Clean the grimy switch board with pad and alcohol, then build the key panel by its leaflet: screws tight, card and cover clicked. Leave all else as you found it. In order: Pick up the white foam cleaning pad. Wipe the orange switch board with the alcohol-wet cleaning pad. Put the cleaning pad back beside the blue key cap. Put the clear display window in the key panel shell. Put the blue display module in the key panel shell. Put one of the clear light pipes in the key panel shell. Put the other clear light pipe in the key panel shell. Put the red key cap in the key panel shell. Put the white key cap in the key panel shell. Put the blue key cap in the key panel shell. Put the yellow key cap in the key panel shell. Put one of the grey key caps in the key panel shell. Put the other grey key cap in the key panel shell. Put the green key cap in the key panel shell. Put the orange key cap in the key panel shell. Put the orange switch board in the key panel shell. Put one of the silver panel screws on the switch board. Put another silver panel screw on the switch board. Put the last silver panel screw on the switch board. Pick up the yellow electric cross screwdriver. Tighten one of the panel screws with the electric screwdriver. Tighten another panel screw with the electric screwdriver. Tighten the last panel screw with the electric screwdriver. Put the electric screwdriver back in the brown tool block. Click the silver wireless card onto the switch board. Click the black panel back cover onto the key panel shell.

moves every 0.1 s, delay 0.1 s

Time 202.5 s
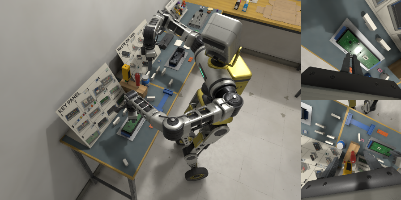C551 R503708488499600501515501401076e524671555 L481756419500600500495500600008e528686366

hold
hold
L501505500
L503512500
L504520500
L503523500
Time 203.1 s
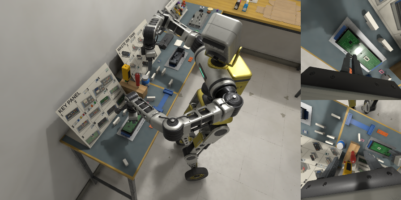C551 R503708488499600501515501401076e524671555 L482761419500600500494500600008e528689366

L502519500
L500512500
L500507501
L500505501
L500503500
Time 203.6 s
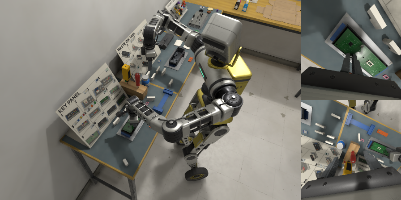C551 R503708488499600501515501401076e524671555 L483767419500600500494500600008e528692366

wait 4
L501500500
hold
hold
L502500500500500500507
Le499497501
hold
L499500500
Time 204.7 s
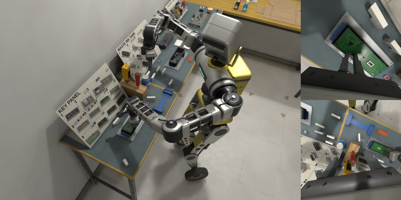C551 R503708488499600501515501401076e524671555 L483767419500600500494500600015e528692367

L500498500
L500491500
L501483501
L504477502500501500500
L514479508500507500500
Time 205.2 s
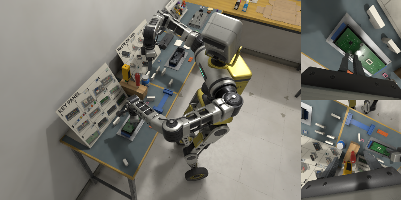C551 R503708488500600501515501401076e524671555 L483764419500600500494500600015e528690366

L530489518500516500500
L541496525500521500505e499493501
L544500527500523500500
L542501525500521500500
L536502522500518499500
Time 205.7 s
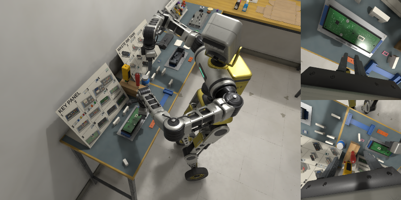C551 R503708488500600500515501401076e524671555 L499758429499600500523500597020e529686365

L527501516500514499500
L517501510500509500500
L509500505500504500500
hold
hold
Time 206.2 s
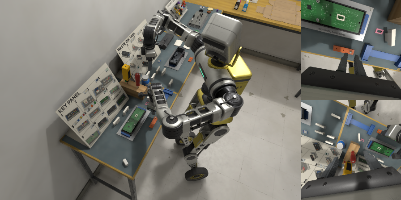C551 R503708488499600501515501401076e524671555 L513758436499600500545500589020e527686368

hold
hold
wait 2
L503506499500501500500
L506512498
L507520497e500506501
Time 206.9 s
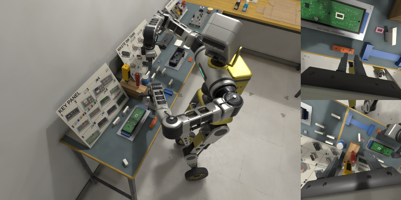C551 R503708488499600501515501401076e524671555 L513760436500600500545500589020e527687368

L505525498e500511502
L502524499e500514503
L500521500e500512503
L500516500
L500511500
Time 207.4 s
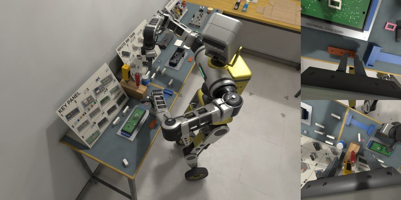C551 R503708488499600501515501401076e524671555 L515772435500600500545500589020e528692368

L500506500
hold
hold
L500500500500500500496
hold
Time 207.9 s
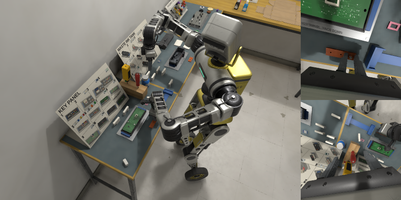C551 R503708488499600501515501401076e524671555 L515774435500600500545500589016e528694369

L500500500500500500496
hold
L500499500500500500497
hold
L500500500500500500497
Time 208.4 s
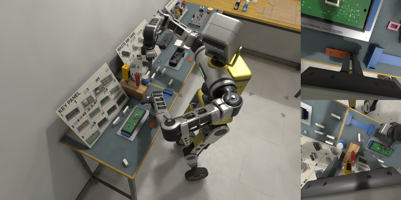C551 R503708488499600501515501401076e524671555 L515774435500600500545500589008e528694369

hold
hold
hold
R494501501499503499493 L500492500
R486503503499507497500 L500482500
R473505506499514495493 L497472501
